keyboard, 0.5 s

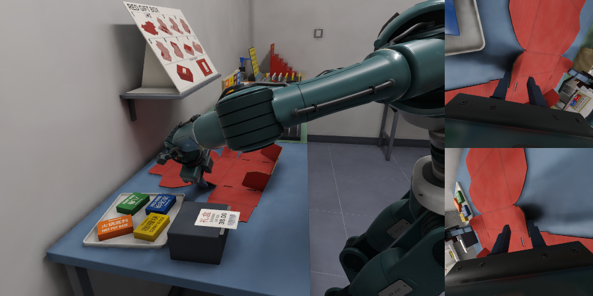R 29 404 1021, -42 77 -47, 27 60 75, 36. L -68 403 754, 21 79 57, 28 -61 74, 36. Base. Camera 453, -2 38 92, 100 4 0

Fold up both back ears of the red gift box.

R> a16 r12 s43 i1 q2 l3 x10 L> d16 r12 w43 k2 j1 x9
